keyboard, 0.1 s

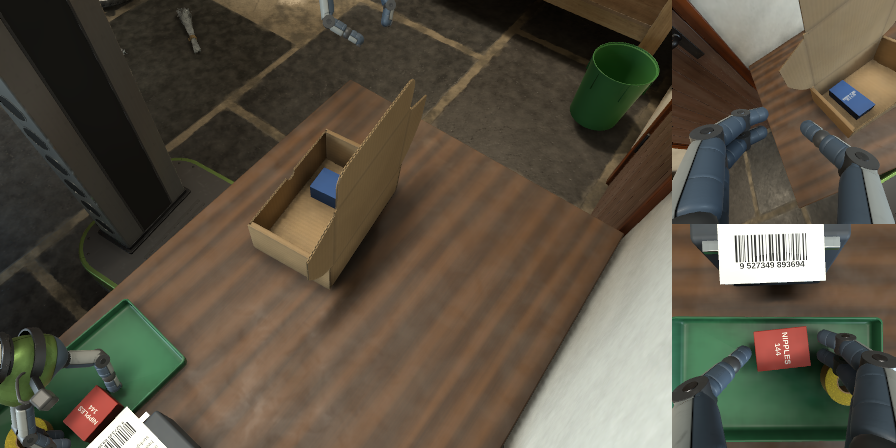R -342 707 125, 30 91 -28, -59 -5 -80, 73, tips 0 -46 145, 12 44 146, -12 44 147. L 58 503 673, 55 63 -54, -83 41 -37, 35, tips 0 27 145, 12 -25 147, -12 -26 147. Base. Camera 745, 0 86 52, 100 -1 0

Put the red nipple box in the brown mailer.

R> f1
